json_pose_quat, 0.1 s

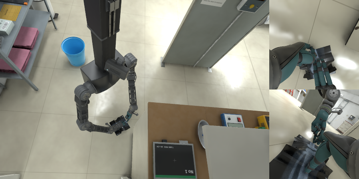R 337 -62 31, 5 27 -96, 19 94 28, 96, tips 15 -9 124, 21 103 125, 4 103 125, -13 103 121. L 347 4 66, 13 -89 -43, 7 -42 90, 0, tips 33 -78 94, 29 -110 122, 6 -40 64, -10 -37 59. Base. Camera 552 -416 1910, -21 38 -90, 68 72 15
{"right": {"position": [0.337, -0.062, 0.031], "rotation": [0.011, 0.100, 0.985, 0.140], "gripper": 0.096, "thumb": [0.015, -0.009, 0.124], "index": [0.021, 0.103, 0.125], "middle": [0.004, 0.103, 0.125], "ring": [-0.013, 0.103, 0.121]}, "left": {"position": [0.347, 0.004, 0.066], "rotation": [0.533, 0.843, 0.063, 0.035], "gripper": 0.000, "thumb": [0.033, -0.078, 0.094], "index": [0.029, -0.110, 0.122], "middle": [0.006, -0.040, 0.064], "ring": [-0.010, -0.037, 0.059]}, "base": [0.000, 0.000, 0.000]}

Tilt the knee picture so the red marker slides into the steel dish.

{"right": {"position": [0.336, -0.062, 0.026], "rotation": [0.006, 0.101, 0.990, 0.101], "index": [0.021, 0.102, 0.125]}, "left": {"position": [0.345, 0.002, 0.064], "rotation": [0.537, 0.840, 0.065, 0.033], "thumb": [0.032, -0.079, 0.095], "index": [0.028, -0.113, 0.120], "middle": [0.005, -0.039, 0.064]}}
